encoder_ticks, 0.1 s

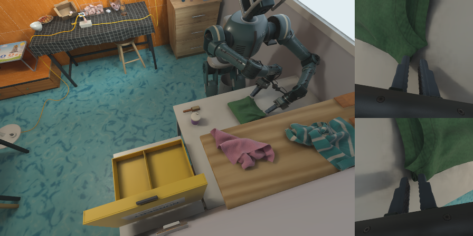R joints 92 -21 -115 90 91 -99 98, 304 47 795, 20 -53 -82, 14 -81 56, 16. L joints 54 42 -67 99 88 -63 -126, 460 77 794, 3 -60 -80, -14 79 -59, 16. Torso joints 321. Base. Camera 883 -637 1730, -49 10 -86, 24 97 -3
3095,1813,734,3073,3088,926,3163,16,2666,2527,1287,3174,3046,1335,615,16,321,0,0,2048

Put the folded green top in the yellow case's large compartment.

3095,1826,754,3090,3072,955,3175,16,2689,2532,1274,3180,3030,1294,641,16,321,0,0,2048
